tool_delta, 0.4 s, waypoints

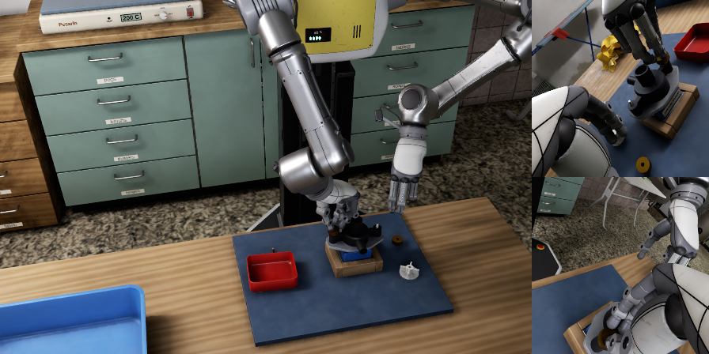R 125 918 1061, 0 100 0, 81 0 59, 7, tips 17 40 134, 26 62 135, 7 65 137, -11 43 71. L 283 927 1154, 0 100 0, 25 0 97, 53, tips 13 -16 134, 25 -85 135, 7 -85 135, -11 -43 71. Base. Camera 1061, -2 59 80, 100 3 0

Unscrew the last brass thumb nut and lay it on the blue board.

R501502495500500585500t500499500i500500500m499498499r500500500 L500500500500500500499t500500500i500500500m500500500r500500500 B500500500
